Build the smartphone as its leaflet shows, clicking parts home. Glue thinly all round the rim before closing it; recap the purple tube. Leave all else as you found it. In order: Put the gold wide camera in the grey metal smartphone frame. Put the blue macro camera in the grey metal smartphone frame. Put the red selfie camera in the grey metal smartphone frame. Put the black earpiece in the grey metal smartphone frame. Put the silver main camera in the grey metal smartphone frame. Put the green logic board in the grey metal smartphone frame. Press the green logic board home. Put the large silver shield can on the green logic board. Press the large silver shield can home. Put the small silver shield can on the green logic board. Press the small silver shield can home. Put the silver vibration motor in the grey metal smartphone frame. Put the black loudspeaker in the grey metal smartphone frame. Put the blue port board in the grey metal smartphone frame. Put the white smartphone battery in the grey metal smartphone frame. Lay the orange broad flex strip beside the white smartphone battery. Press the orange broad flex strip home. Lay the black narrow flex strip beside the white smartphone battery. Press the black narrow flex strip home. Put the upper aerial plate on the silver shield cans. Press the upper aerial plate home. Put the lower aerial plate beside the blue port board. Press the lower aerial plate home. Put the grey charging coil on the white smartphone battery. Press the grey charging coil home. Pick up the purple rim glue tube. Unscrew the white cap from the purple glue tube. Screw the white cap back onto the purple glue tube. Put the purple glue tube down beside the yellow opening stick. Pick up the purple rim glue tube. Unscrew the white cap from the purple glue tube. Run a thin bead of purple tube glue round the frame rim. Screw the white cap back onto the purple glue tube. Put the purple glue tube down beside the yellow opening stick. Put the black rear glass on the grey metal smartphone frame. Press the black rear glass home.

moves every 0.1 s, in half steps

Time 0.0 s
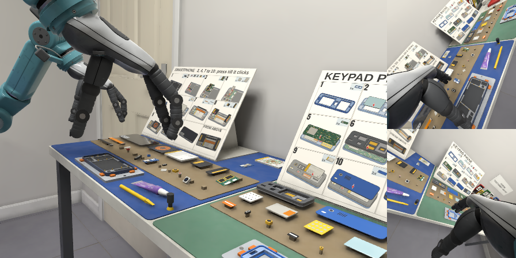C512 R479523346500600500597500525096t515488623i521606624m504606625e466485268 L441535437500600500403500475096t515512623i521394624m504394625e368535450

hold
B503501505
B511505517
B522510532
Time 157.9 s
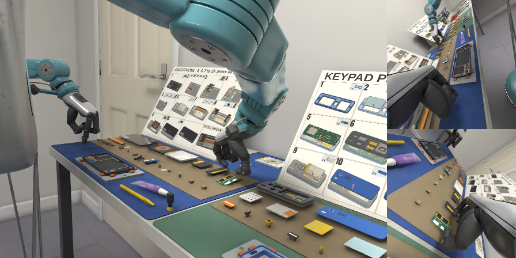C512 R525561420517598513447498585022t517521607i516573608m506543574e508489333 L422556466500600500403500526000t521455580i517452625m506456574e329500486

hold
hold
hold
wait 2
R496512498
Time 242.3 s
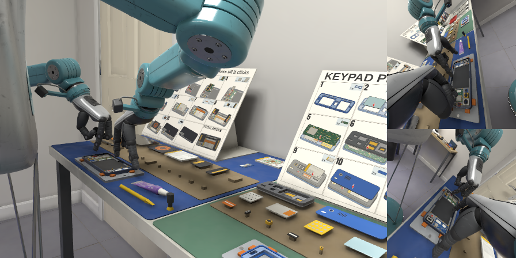C512 R461558430497600500442498581063t515494624i515600625m506544574e508488350 L435556449500600500403500526000t521456580i517452624m506456575e346512485

R523496524498532500500t500510500 L454502537
R527496527500536498500t500504499i500495500 L461502532
R529496527500538498500t500498499i500498500 L470500523
R529496527500538498500t500499500i500492500m500500499 L485498514
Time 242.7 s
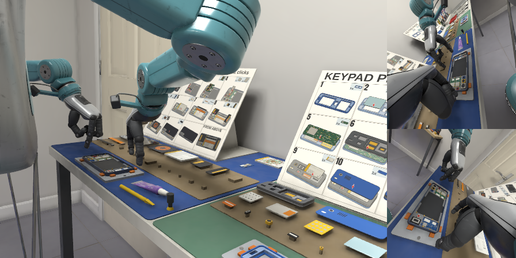C512 R467557435497600500463499593050t515503625i515592625m506544574e507491350 L427556456500600500403500526000t521456580i517452624m506456575e337503488

R529496527500538500500t500501500i500498500m500499500 L494500505
R529496529500538500500i500498501
R529496529500538498500t500504500i500498500m500500498
R527496529500538498500t500501500i499500500m500501500
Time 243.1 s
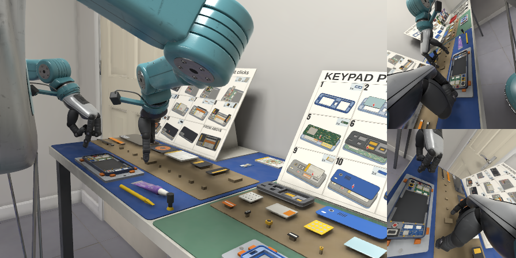C512 R473556441497600500490500600046t516504625i515588626m506543574e505495351 L426556456500600500403500526000t521456580i517452624m506456575e336503489

R527496527500538498500t500501500i500497500
R529496527500538498500t500499500i500502500m500500502
R529496529500536498500
R529496529500536498500e489508527
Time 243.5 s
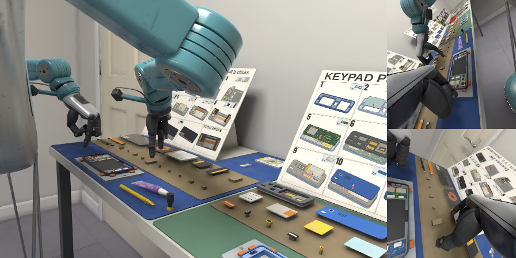C512 R479555447498600500517500598046t516505625i515588626m506544574e502498355 L426556456500600500403500526000t521456580i517452624m506456575e336503489

R527496527500538498500e489506529
R529494527500538498500
R527494529500538498500
R527496529500538498500
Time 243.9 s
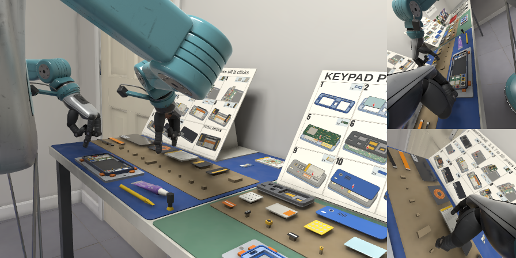C512 R485554453499600500544500590047t516505625i515589626m506544575e499500361 L426556456500600500403500526000t521456580i517452624m506456575e336503489

R527496529500538498500
R529496527500536498500
R529496527500536498500
R527498525500536498500
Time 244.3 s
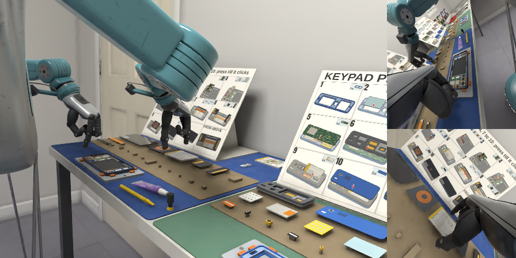C512 R490553459500600500566500575047t516505625i515589626m506544575e495501369 L426556456500600500403500526000t521456580i517452624m506456575e336503489

R522500522500532498500
R514512515500520498500
R507522507
R502520504500502500500
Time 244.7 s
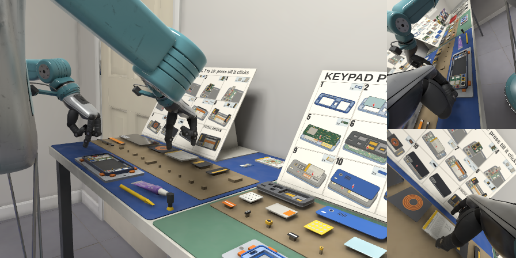C512 R494555462500600500577500564047t516505625i515589626m506544575e491502375 L426556456500600500403500526000t521456580i517452624m506456575e336503489

hold
hold
hold
hold
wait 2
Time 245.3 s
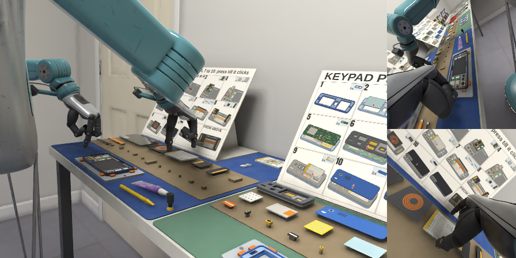C512 R494556462500600500577500564047t516505625i515589626m506544575e490502375 L426556456500600500403500526000t521456580i517452624m506456575e336503489

R500514498502500500500
R498526496
R498530496e496506498
R498524500
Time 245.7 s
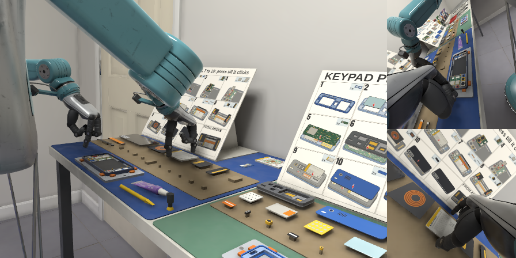C512 R493561462500600500577500564047t516505625i515589626m506544575e490504374 L426556456500600500403500526000t521456580i517452624m506456575e336503489

R500514500
hold
hold
hold
Rt500503500i500496500
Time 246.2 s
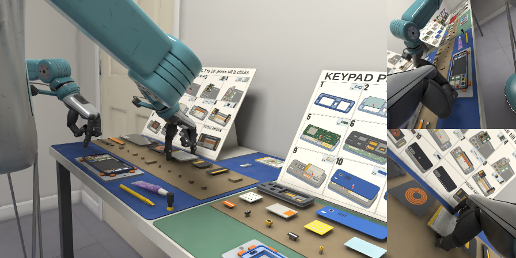C512 R493562462500600500577500564046t516505625i515589626m506544575e489504374 L426556456500600500403500526000t521456580i517452624m506456575e336503489

hold
hold
Rt499502500i500496500
Rt499502500i500496500
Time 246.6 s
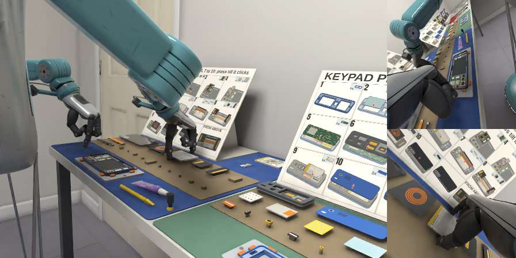C512 R493562462500600500577500564041t515507625i515584626m506544575e489504374 L426556456500600500403500526000t521456580i517452624m506456575e336503489

Ri500496500
Rt500498500i500500499
Rt500502500i500497500m500500499
Rt500504500i500496500m500500497
Ri500495500
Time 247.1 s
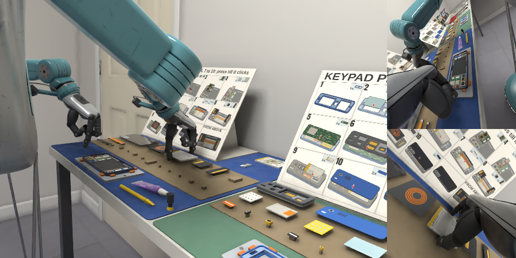C512 R493562462500600500577500564040t515507625i515582625m506544573e489504374 L426556456500600500403500526000t521456580i517452624m506456575e336503489

Rt500504500i500495500m500500497
Rt500505500m500500497
Rm500500497
Rm500500497
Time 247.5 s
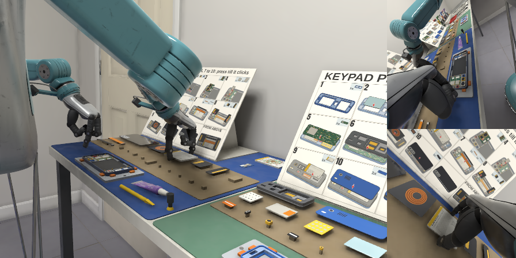C512 R493562462500600500577500564040t515508625i515581626m506544569e489504374 L426556456500600500403500526000t521456580i517452624m506456575e336503489

Ri501495500m500500497
R500498500 L500500500502500498500
R500480500
R496462498
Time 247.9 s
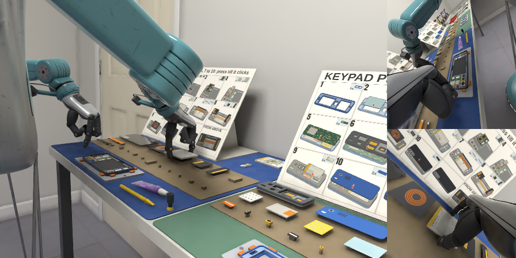C512 R493560462500600501577499564039t515508625i516581626m506544567e490504374 L426556456501600501403500526000t521456580i517452624m506456575e336503489

R470462485
R442472468
R421486456e498516480
R413494453e492520485
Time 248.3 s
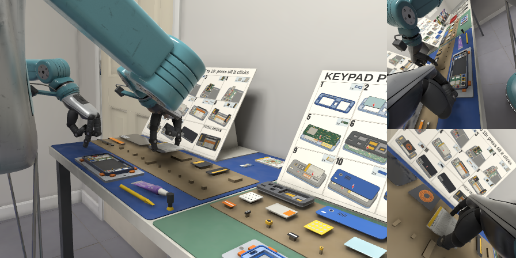C512 R481555455500600501577499564039t515508625i516581626m506544567e491505371 L426556456501600501403500526000t521456580i517452624m506456575e336503489

R408500449e485524488
R408502449e479526490
R408500449e473528495
R408502451e470528497
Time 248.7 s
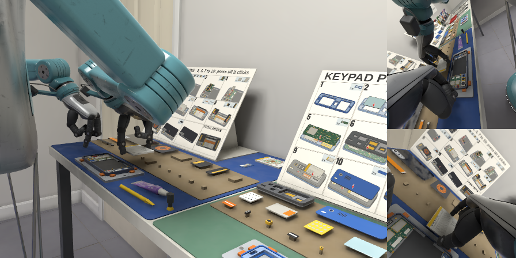C512 R462555444500600501577499564039t515508625i516581626m506544567e487510368 L426556456501600501403500526000t521456580i517452624m506456575e336503489

R415502455e468526501
R428504461e470522503
R453516475
R479524488
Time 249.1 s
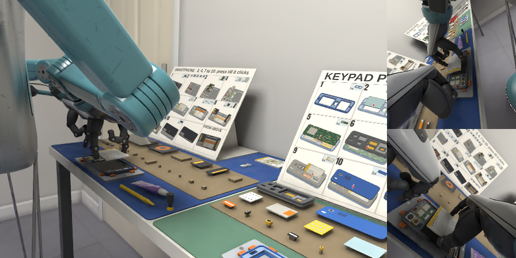C512 R449557437500600501577499564039t515508625i516581626m506544567e481515368 L426556456501600501403500526000t521456580i517452624m506456575e336503489

R496520496t502505500
hold
hold
hold
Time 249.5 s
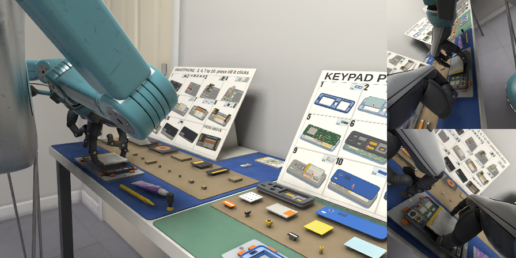C512 R449559437500600500577499564039t516508625i516581626m506544567e480516367 L426556456501600501403500526000t521456580i517452624m506456575e336503489

hold
Rt499504500
hold
hold
R498504498502498498500
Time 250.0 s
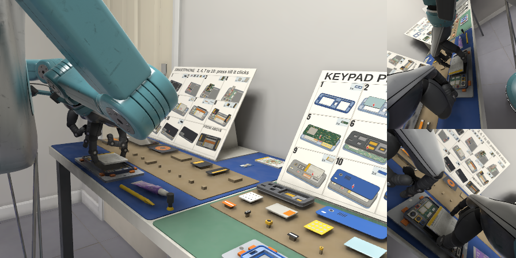C512 R449559437500600501577499564039t516508625i516581626m506544567e480516367 L426556456501600501403500526000t521456580i517452624m506456575e336503489

R498508496
R498506496
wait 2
Rt500502500i500497500
Rt500499500i500499500
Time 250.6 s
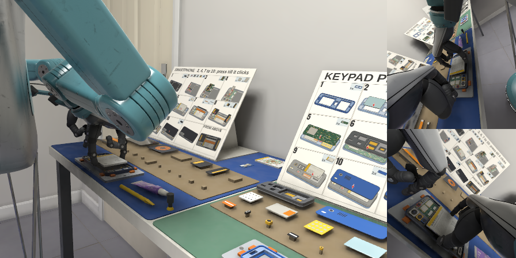C512 R449560436501600501577498564040t516508625i516581626m506544567e480516367 L426556456501600501403500526000t521456580i517452624m506456575e336503489

Ri500501500
R500500500502500500500t500498500i500502500
Rt500498500i500503500
Rt500497500i500503500
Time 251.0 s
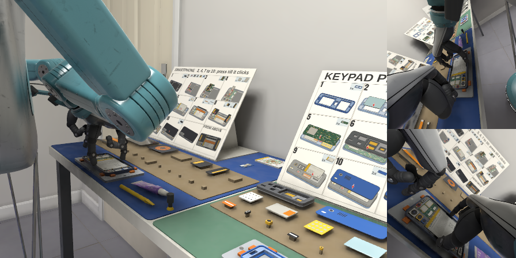C512 R449560436501600502577498564043t515506625i516583626m506544567e480517366 L426556456501600501403500526000t521456580i517452624m506456575e336503489

Rt500498500
hold
Ri500504500m500500503
Rt500501500m500500505
Rm500500506
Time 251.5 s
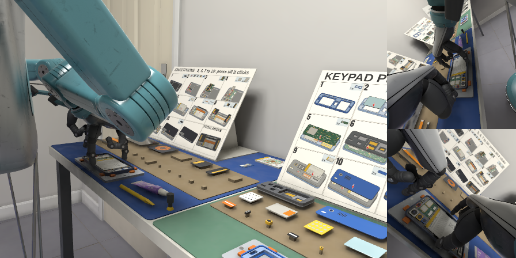C512 R449560436501600502577498564047t515504625i515588626m506543570e480517366 L426556456501600501403500526000t521456580i517452624m506456575e336503489

hold
R502494502
R504482504m500500501
R507472505m500500501
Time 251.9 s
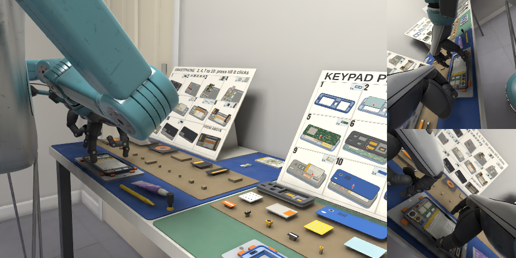C512 R450557437501600502577498564046t515505625i515589626m506544573e481516367 L426556456501600501403500526000t521456580i517452624m506456575e336503489

R507468507
R507476505
R504488504
hold
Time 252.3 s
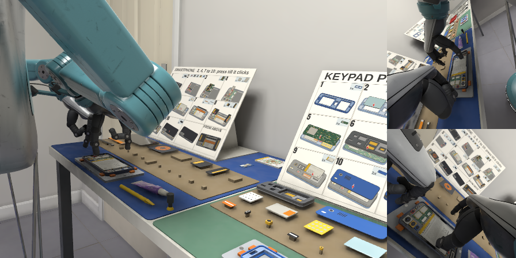C512 R451553438501600502577498564046t515505625i515589626m506544574e481515368 L426556456501600501403500526000t521456580i517452624m506456575e336503489

R500500500
hold
hold
R500500500
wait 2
Lt500500502i500497501
Lt499502518i498483504
Lt496519538i497463504
Lt495542541i498452499
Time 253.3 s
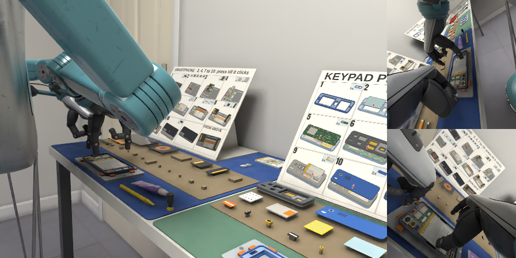C512 R451553438501600502577498564046t515505625i515589626m506544574e481515368 L426556456501600501403500526000t520458598i515435628m506456575e336503489

Lt495552525i500460495
Lt498537508
Lt499519499
Lt500508498i500493498
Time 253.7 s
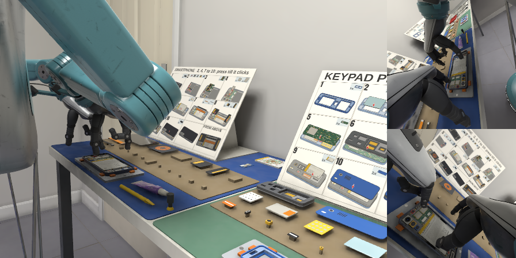C512 R451553438501600502577498564046t515505625i515589626m506544574e481515368 L426556456501600501403500526065t515508624i515400625m506456575e336503489

hold
hold
Rt504503500i500503499m500500501
Rt531520499i501517496m500499515
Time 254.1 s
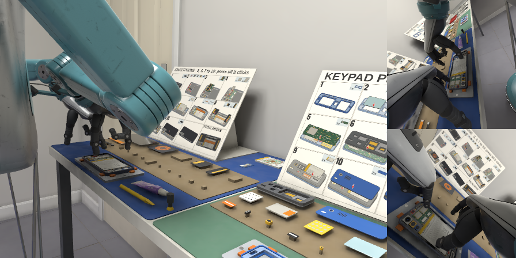C512 R451553438501600502577498564046t516505625i515589626m506544574e481515368 L426556456501600501403500526072t515512623i515395624m506456575e336503489

Rt552545486i505532490m498528546
Rt550567468i508542479m497581545
Rt519576454i509534479m499602515
Rt490561459i507521485m501579487
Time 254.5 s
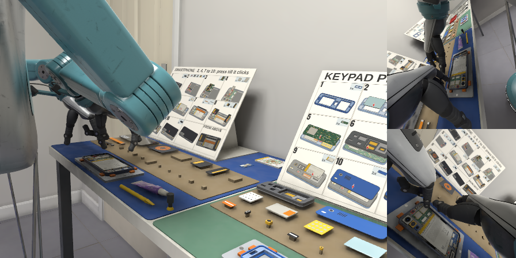C512 R451553438501600502577498564038t576569597i523632608m503613626e481515368 L426556456501600501403500526072t515512623i515394624m506456575e336503489

Rt480534478i504511490
Rt490509495i500501499m500508494
Rt496494506i494478517m499479512
Rt494480512i490448527m499431514
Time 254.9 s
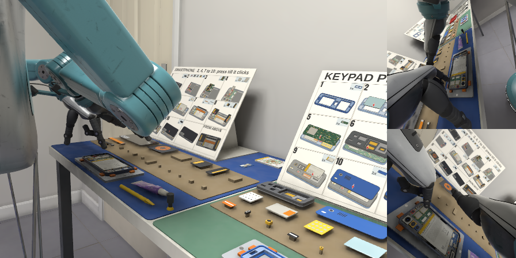C512 R451553438501600502577498564023t559600577i524634607m504643612e481515368 L426556456501600501403500526072t515512623i515394624m506456575e336503489

Rt484467512i493423520m501404481
Rt472457503i497433506m503423455
Rt471461496m502464454
Rt479474494
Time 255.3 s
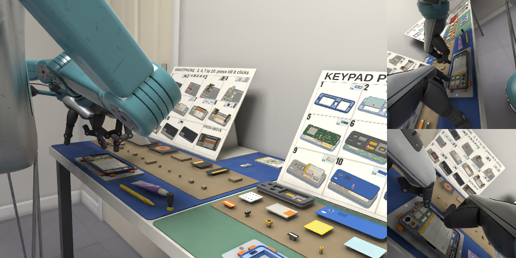C512 R451553438501600502577498564000t534558586i517552626m506545582e481515368 L426556456501600501403500526072t515512623i515394624m506456575e336503489

Rt490488496i500496499m500499492
Rt494497497
R502500496500496500500t498499498 L501500508500496500500t500490502i500505502
R507502489500488500500 L501500524500490500500t500484501i500511501
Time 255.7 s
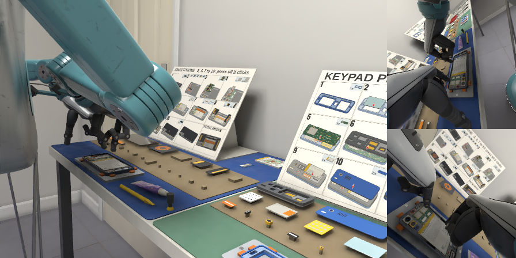C512 R451553437501600502576498565000t523545583i517549625m506544575e482515368 L427556457501600501403500525070t515510623i515395624m506456575e336502489

R514502478498478500500t499499498e535484470 L502500542500482500500t500485498i500511501
R517504468498470500500e548478457 L502498558500474500500t500489494i500511497
R518504462498466500500t498500498i500499500 L503498570500468500500t500490488i500512489
R520504460500462500500 L502500576500464500500t500489485i500514483
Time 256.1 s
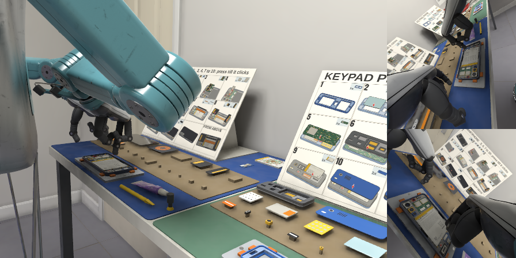C512 R454554432501600501562498579000t522544581i517548625m506544574e490511360 L427556468500600500400500508042t516492619i515413622m506456575e333499490

R522504458500462502500 L502498578500462498500t501489488i501511486
R522504458498462502500 L502498578500462498500t501488493i501510492
R522504460498462500500 L502498578500464500500t501490497i501510498
R522504460498460500500e540454438 L504498578500464500500t501489499i501511500
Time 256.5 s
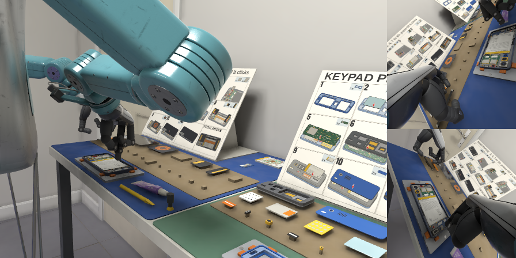C512 R458555423501600501538499593000t521544580i517547624m506544574e499504346 L427556484501600500402501481021t517478607i517428608m506456575e331497490

R522504460498460500500e536450438 L504498580502462500500i501505500
R522504460500462502500e530450441 L502500578502462500500i501505500
R520504460500464502500 L502498578502464500500t500500501i500502499
R520504462498464500500 L502498578500464500500t499507499i500504499m500500498
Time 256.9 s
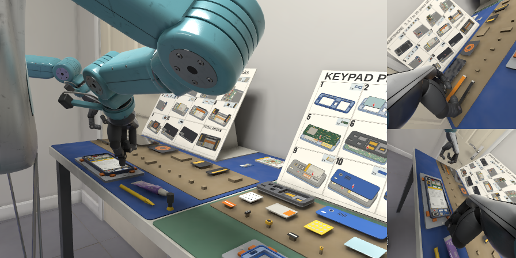C512 R463556414500600501511499599000t521544580i517547624m506544574e506494334 L427555501501600500410501456010t517470607i518435608m506456575e333498490

R517504470498470500500 L502498562500472500500t500503500i500502500m500500499
R512502479498480502500 L501500530502486500500t500500499i500500501
R507500487500488502500 L502502520502490500500i500501500m500500499
R503500494 L501508532500484500500t500499500i500501500m500500501
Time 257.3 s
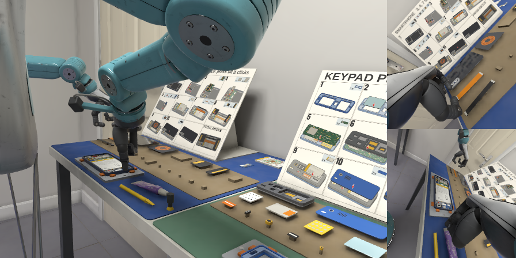C512 R465556410500600500494500600000t521544580i517547624m506544574e508488328 L428555510501600501418501443012t517473606i518436608m506457573e335500490

L502518538500482500500
L500530522t500498500i500502499m500500499
L499528506i500501500m500500501
Li500502499
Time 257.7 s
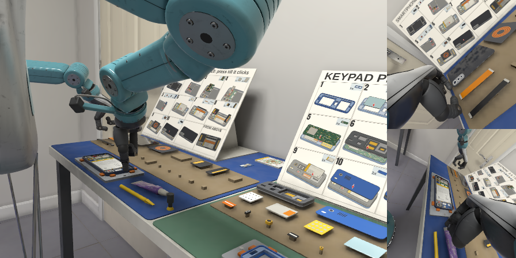C512 R466556409500600500494500600000t521544580i517547624m506544574e508488327 L428560515501600500423501437009t517471606i518437607m506457573e336503489

L500504500t500498499m500500499
Lt500499500i500499500m500499501
hold
hold
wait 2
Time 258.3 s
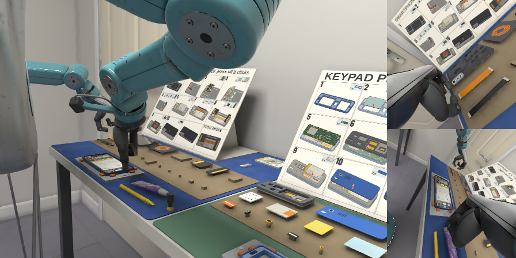C512 R466556409500600500494500600000t521544580i517547624m506544574e508488327 L428561515501600501422501437009t517470606i518436608m506456574e336503489

L500512496
L499524492
L499528494500500498500e501506494
L500522498
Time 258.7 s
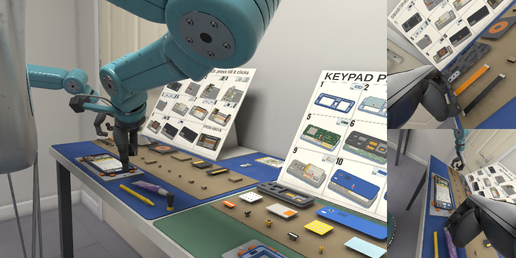C512 R466556409500600500494500600000t521544580i517547624m506544574e508488327 L428565514501600501422502437009t517470606i518436608m506456574e337504487

L500512500
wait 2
L500500500
hold
Lt500495500i500505500
hold
